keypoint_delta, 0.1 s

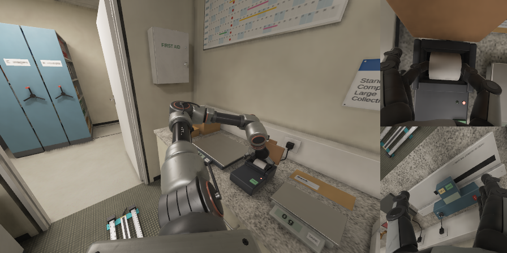R 619 200 -46, 0 100 0, -7 0 100, 126, tips 0 -75 145, 23 74 147, 0 74 147, -23 74 147. L 376 439 550, 41 87 28, 56 0 -83, 51, tips 0 38 145, 23 -79 145, 0 -31 146, -23 -79 145. Base. Camera 519, 0 39 92, 100 0 0

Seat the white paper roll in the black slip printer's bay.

R500500500t500500500i500500500m500500500r500500500 L499505500493500513509500488t500488498i500500500m500517496r500500500 B500500500
